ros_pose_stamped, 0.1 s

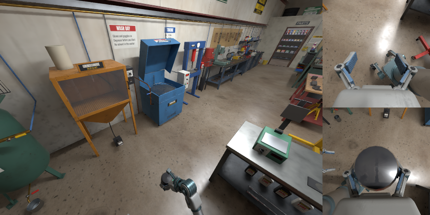R 382 -100 1027, 53 46 -71, 65 -76 0, 79. L 250 136 837, 55 -46 -70, -64 -77 0, 96. Base. Head -10 35. Camera 68 -14 1870, 81 -14 -57, -17 -98 0
right_pose: {position: {x: 0.3822, y: -0.0996, z: 1.0270}, orientation: {x: -0.867, y: -0.322, z: -0.357, w: 0.133}}
right_gripper: {position: 0.0789}
left_pose: {position: {x: 0.2495, y: 0.1359, z: 0.8365}, orientation: {x: 0.867, y: -0.314, z: 0.364, w: 0.132}}
left_gripper: {position: 0.0960}
base: {forward: 0.0000, left: 0.0000, turn_left: 0.000}
head: {pan: -0.175, tilt: 0.610}

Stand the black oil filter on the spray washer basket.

right_pose: {position: {x: 0.3823, y: -0.0999, z: 1.0275}, orientation: {x: -0.867, y: -0.322, z: -0.356, w: 0.134}}
right_gripper: {position: 0.0692}
left_pose: {position: {x: 0.2497, y: 0.1356, z: 0.8365}, orientation: {x: 0.867, y: -0.314, z: 0.364, w: 0.132}}
base: {forward: 0.0554, left: -0.0052, turn_left: -0.013}
